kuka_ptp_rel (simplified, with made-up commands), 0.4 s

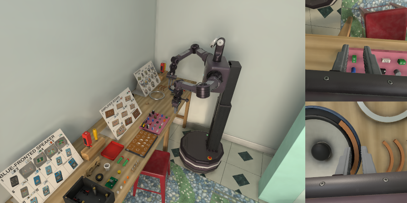R joints 103 63 -118 109 -60 6 -114, 460 -245 908, 8 23 -97, 94 -34 -1, 17. L joints 119 67 -130 128 -73 1 -51, 363 279 930, 0 0 -100, 30 95 0, 26. Torso joints 745. Base. Camera 376 1658 1964, 12 -82 -57, -99 -16 3

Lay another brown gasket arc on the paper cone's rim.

R: PTP_REL {A1 1.78, A2 -0.07, A3 0.83, A4 0.31, A5 -2.94, A6 1.14, A7 0.68}
